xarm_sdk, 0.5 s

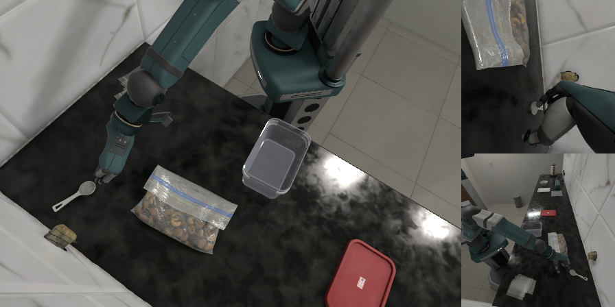R 638 382 43, 53 -18 -83, 32 95 0, 36, tips 15 11 124, 15 82 125, 6 44 74. Camera 469 699 717, -19 -40 -90, -97 21 11
arm.set_servo_cartesian([637.6, 382.1, 42.8, 179.9, 33.7, 161.0])
arm.set_gripper_position(322)
arm.move_thumb(15.4, 11.2, 124.5)
arm.move_index(15.4, 81.7, 125.2)
arm.move_middle(6.1, 43.5, 74.5)

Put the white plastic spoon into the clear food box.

arm.set_servo_cartesian([658.7, 413.3, 36.2, 180.1, 33.7, 162.1])
arm.set_gripper_position(324)
arm.move_thumb(15.4, 10.6, 124.5)
arm.move_index(15.4, 81.9, 125.2)
arm.move_middle(6.1, 43.5, 74.7)
